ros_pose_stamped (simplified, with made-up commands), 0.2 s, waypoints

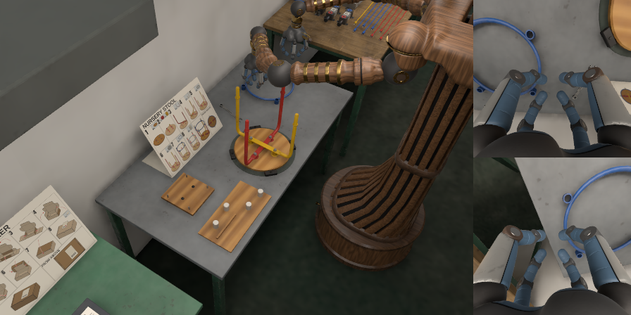R 747 -286 135, -1 0 -100, 89 45 -1, 44, tips 0 -32 179, 32 0 179, 0 32 179, -31 0 179. L 777 74 158, -1 0 -100, -76 65 1, 42, tips 0 33 178, 28 0 177, 0 -28 178, -28 0 177. Base. Camera -93 1623 1579, 35 -55 -75, -84 -54 1
right_pose: {position: {x: 0.7470, y: -0.2855, z: 0.1346}, orientation: {x: -0.524, y: -0.852, z: 0.002, w: 0.003}}
right_gripper: {position: 0.0438}
right_thumb: {thumb_x: 0.0000, thumb_y: -0.0318, thumb_z: 0.1786}
right_index: {index_x: 0.0319, index_y: -0.0002, index_z: 0.1787}
right_middle: {middle_x: -0.0001, middle_y: 0.0316, middle_z: 0.1785}
right_ring: {ring_x: -0.0311, ring_y: -0.0001, ring_z: 0.1785}
left_pose: {position: {x: 0.7766, y: 0.0740, z: 0.1579}, orientation: {x: 0.415, y: -0.910, z: -0.002, w: 0.005}}
left_gripper: {position: 0.0416}
left_thumb: {thumb_x: 0.0000, thumb_y: 0.0329, thumb_z: 0.1779}
left_index: {index_x: 0.0275, index_y: 0.0003, index_z: 0.1772}
left_middle: {middle_x: 0.0001, middle_y: -0.0283, middle_z: 0.1776}
left_ring: {ring_x: -0.0279, ring_y: 0.0001, ring_z: 0.1772}
base: {forward: 0.0000, left: 0.0000, turn_left: 0.000}

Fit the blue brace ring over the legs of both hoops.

right_pose: {position: {x: 0.7660, y: -0.2678, z: 0.1123}, orientation: {x: -0.463, y: -0.886, z: 0.004, w: 0.000}}
right_index: {index_x: 0.0320, index_y: -0.0002, index_z: 0.1787}
right_middle: {middle_x: -0.0001, middle_y: 0.0317, middle_z: 0.1785}
right_ring: {ring_x: -0.0313, ring_y: -0.0001, ring_z: 0.1785}
left_pose: {position: {x: 0.7817, y: 0.0528, z: 0.1258}, orientation: {x: 0.399, y: -0.917, z: 0.001, w: 0.000}}
left_gripper: {position: 0.0340}
left_thumb: {thumb_x: 0.0000, thumb_y: 0.0319, thumb_z: 0.1789}
left_index: {index_x: 0.0316, index_y: 0.0003, index_z: 0.1792}
left_middle: {middle_x: 0.0000, middle_y: -0.0313, middle_z: 0.1786}
left_ring: {ring_x: -0.0319, ring_y: 0.0001, ring_z: 0.1792}
